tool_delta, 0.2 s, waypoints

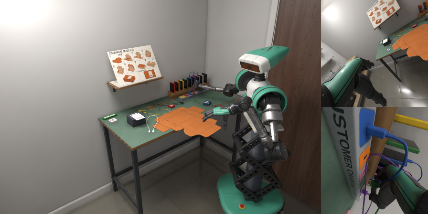R 394 841 2290, 73 41 54, -59 0 81, 4, tips 18 34 106, 18 61 108, 6 45 64, -10 43 56, -22 42 51. L 283 635 1132, -23 96 15, 82 27 -51, 96, tips 15 12 123, 21 -106 124, 4 -106 125, -13 -107 122, -28 -104 102. Base. Camera 1763, -2 42 91, 100 4 0

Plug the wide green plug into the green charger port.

R514500507497496499496t500506498i501494497m500500500r500499500l501500500 L500500500500500500500 B500500500
